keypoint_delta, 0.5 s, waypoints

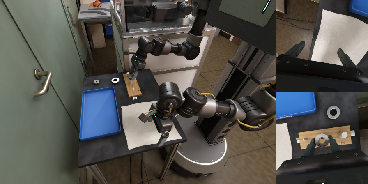R -36 517 682, -38 92 -12, -31 -1 95, 44. L 74 526 305, -14 99 -4, -26 0 97, 110. Base. Camera 594, 0 69 72, 100 0 0

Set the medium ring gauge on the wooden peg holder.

R495499497497500507502500492 L501500500 B500500500
